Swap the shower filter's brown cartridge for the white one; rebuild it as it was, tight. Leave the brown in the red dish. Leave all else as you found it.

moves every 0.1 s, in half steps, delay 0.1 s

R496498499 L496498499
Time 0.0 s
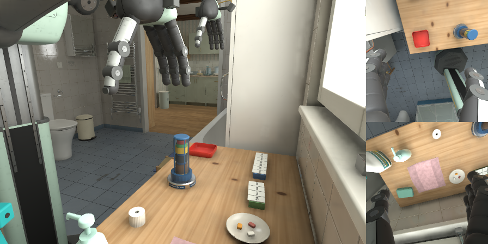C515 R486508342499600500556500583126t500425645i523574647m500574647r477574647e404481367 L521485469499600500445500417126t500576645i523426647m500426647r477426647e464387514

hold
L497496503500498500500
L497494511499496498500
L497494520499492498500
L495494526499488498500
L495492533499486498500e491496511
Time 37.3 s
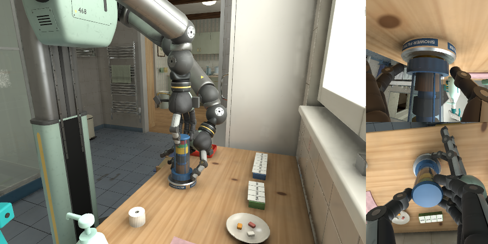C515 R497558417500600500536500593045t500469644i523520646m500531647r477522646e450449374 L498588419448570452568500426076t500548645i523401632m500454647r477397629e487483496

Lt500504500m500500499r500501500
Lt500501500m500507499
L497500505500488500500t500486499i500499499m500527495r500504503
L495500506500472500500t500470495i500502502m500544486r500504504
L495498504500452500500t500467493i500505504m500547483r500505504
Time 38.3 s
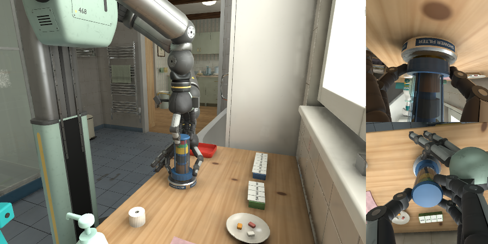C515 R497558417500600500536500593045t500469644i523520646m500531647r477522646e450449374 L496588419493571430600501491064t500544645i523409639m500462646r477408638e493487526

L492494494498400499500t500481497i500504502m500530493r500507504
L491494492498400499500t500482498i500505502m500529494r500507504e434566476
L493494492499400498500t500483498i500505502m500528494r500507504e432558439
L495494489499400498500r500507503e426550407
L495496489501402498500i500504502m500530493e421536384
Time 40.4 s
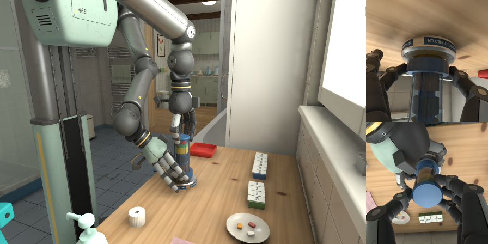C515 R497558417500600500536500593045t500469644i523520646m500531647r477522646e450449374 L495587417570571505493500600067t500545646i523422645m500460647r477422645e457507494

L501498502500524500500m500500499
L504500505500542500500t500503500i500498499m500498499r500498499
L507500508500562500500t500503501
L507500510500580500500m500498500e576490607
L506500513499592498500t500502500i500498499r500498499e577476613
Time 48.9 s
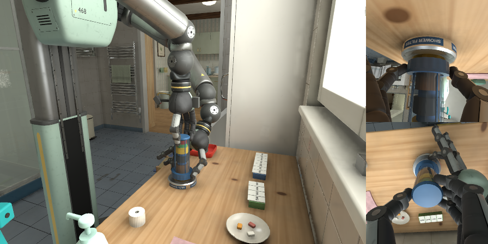C515 R497558417500600500536500593045t500469644i523520645m500531647r477522646e450449374 L497588420460571442582500443065t500544645i523402634m500462646r477401632e493481509

L491496498500408500500t500472494i500504503m500540487r500506505e479550604
L491494497498402499500t500476496i500503502m500536490r500506504e462558576
L490494495498400499500t500479497m500533492r500505503
L491494492499400498500t500481498i500502501m500530493
L493494490499400498500t500482498i500502501m500529493r500505503
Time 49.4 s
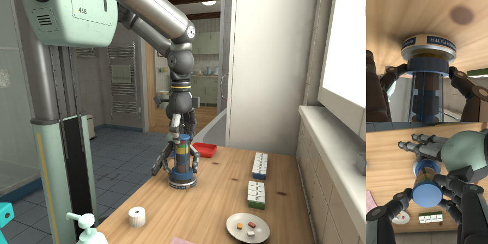C515 R497558417500600500536500593045t500469644i523519645m500531647r477522646e450449374 L496587419517571432597500524065t500544645i523410639m500461646r477410639e487495534

L493494490499398498500i500503502r500506503e426560428
L495496489499402498500i500504502r500506503e429542396
L495496489499404498500i500504502m500530493r500505502e428526378
L497496489501410498500i500502501r500505502e429508369
L497496490502428499500i500503502r500505502
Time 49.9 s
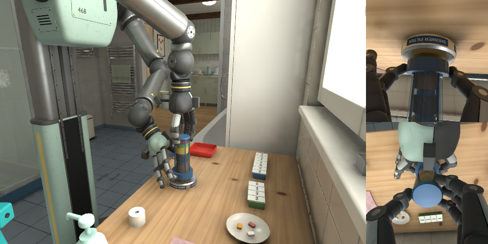C515 R497558417500600500536500593045t500469644i523520645m500531647r477522646e450449374 L495587418565571472539501592065t500543645i523415642m500461647r477417643e467509514

L496496493500448500500
L497496497499470498500
L498496499501488498500t500481497i500500499m500531492
hold
hold
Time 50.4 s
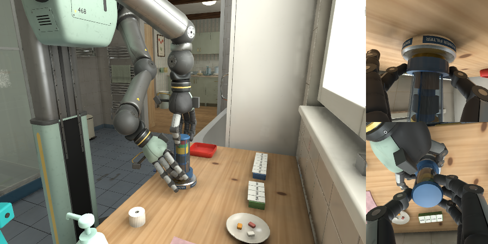C515 R497558417500600500536500593045t500469644i523520645m500531647r477522646e450449374 L495587417571571503496500600065t500544645i523418644m500461647r477422645e456508495

Li500503501
Li500505502
Le513494502
L498496501500500500500t500486499i500502501m500522496
L498496501500496500500t500496500i500498499m500506500
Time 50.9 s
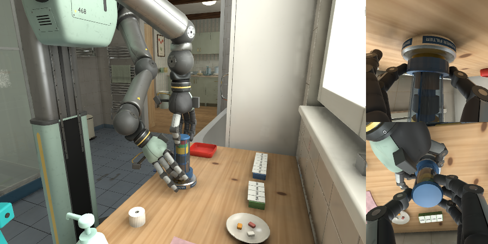C515 R497558417500600500536500593045t500469644i523520645m500531647r477522646e450449374 L495587417571570502497500600065t500544645i523421644m500461647r477422645e457507495

L498496501501492502500t500501500i500497499m500499500
hold
L498496501500502500500t500501500m500499500
L499498502500518500500
L502498506500538500500t500503500m500497500
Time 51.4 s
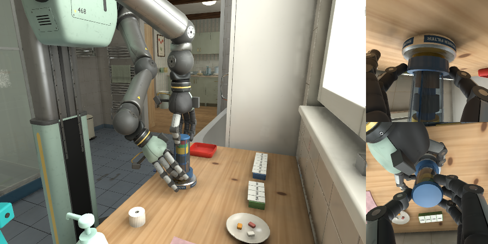C515 R497558417500600500536500593045t500469644i523520645m500531647r477522646e450449374 L495587417570571503496500600070t500547645i523418643m500459647r477422645e457507495

L505500509500560500500t500506500i500492496m500492500r500491495
L505500511499576498500t500508499i500487492r500483491
L506500513500588500500t500506500i500485491m500494500r500485491
L507500510500596500500t500502500i500488491r500487492
L507500510500598500500t500498500i500491493r500490492e576446588
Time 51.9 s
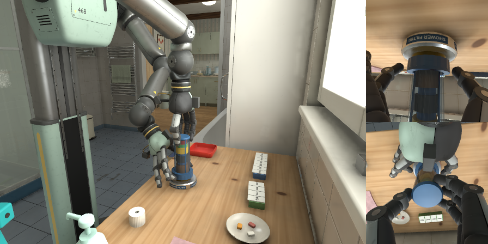C515 R497558417500600500536500593045t500469644i523519645m500531647r477522646e450449374 L495587418561571465550500586083t500553645i523408637m500452647r477409638e474505517

L507500510500600500500i500494495r500491493e575434563
L509500508501600502500e568430532
L510500505501598502500i500498498e556432500
L512500505501598502500i500499499e544436464
L511500503501598502500e530446426
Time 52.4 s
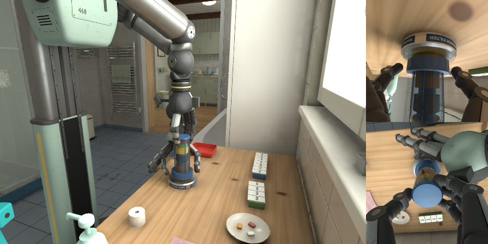C515 R497558417500600500536500593045t500469644i523519645m500531647r477522646e450449374 L496587419504571429600499504083t500551645i523398630m500451647r477398630e492489530

L512500498502592501500
L510498497502582501500
L508496498500562500500
L507494496500544500500
L502496499500522500500
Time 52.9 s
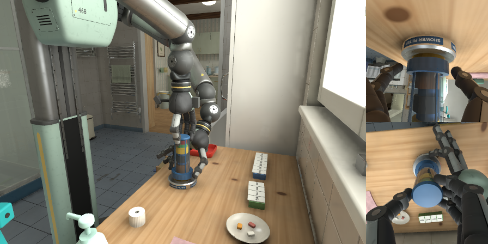C515 R497558417500600500536500593045t500469644i523520645m500531647r477522646e450449374 L498587420457571444579500439083t500551645i523398629m500451647r477398629e493480507

L498496501500508500500
L499500502
hold
hold
hold
hold
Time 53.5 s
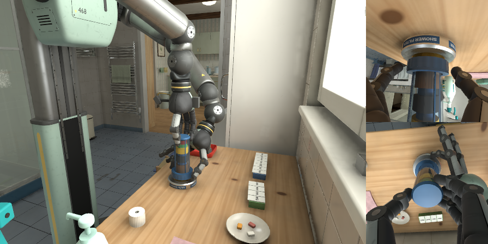C515 R497558417500600500536500593045t500469644i523519645m500531647r477522646e450449374 L498587419451571449573500431083t500551645i523398629m500451647r477398629e490481500

L500500500500510500500t500496500m500503500
L500500500500518500500t500493500m500506500
Lt500490500m500509500
L498496501500504500500t500497500m500505500
Lt500488499i500504504m500520497r500504503
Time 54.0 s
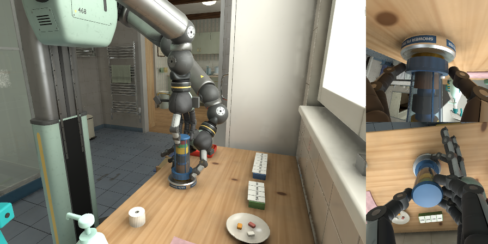C515 R497558417500600500536500593045t500469644i523520645m500531647r477522646e450449374 L498587419447571453567500426070t500545645i523398629m500457647r477398629e485483494

L497498503500498500500t500504500i500499500m500502499r500499500
L497500503500482500500t500490499i500503502m500520496r500502502
L495500506500464500500t500478497i500503503m500536490r500505504
L493498504500446500500t500469493i500507505m500546484
L493498504500432500500t500472495i500506505m500540488r500506505
